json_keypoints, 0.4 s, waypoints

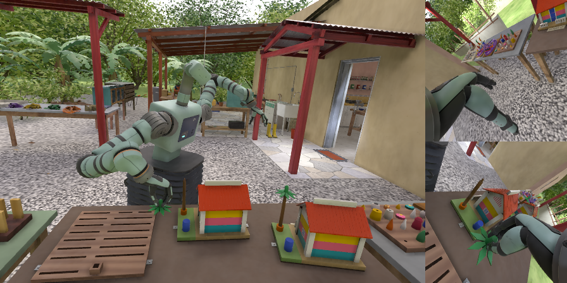R 294 -498 871, 0 -1 -100, 70 71 -1, 6, tips 12 30 105, 21 49 106, 6 47 105. L 435 353 1020, 0 0 -100, -100 0 0, 81, tips 13 10 103, 18 -89 104, 3 -90 105. Base. Camera 679 -1042 1280, -35 90 -27, 92 38 6
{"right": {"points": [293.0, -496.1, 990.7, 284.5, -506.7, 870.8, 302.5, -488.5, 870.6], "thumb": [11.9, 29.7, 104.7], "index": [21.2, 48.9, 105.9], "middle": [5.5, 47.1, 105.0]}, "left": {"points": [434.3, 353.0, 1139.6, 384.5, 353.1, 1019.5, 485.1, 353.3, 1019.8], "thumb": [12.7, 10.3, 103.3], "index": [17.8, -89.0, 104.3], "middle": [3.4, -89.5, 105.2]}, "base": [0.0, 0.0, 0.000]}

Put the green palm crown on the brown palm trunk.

{"right": {"points": [287.9, -377.9, 1053.7, 284.8, -387.6, 933.7, 292.3, -369.1, 933.6], "thumb": [13.9, 41.3, 101.5], "index": [18.7, 41.2, 103.9], "middle": [5.2, 42.6, 103.0]}, "left": {"points": [434.6, 353.3, 1139.4, 384.6, 353.3, 1019.3, 485.2, 353.5, 1019.5]}}
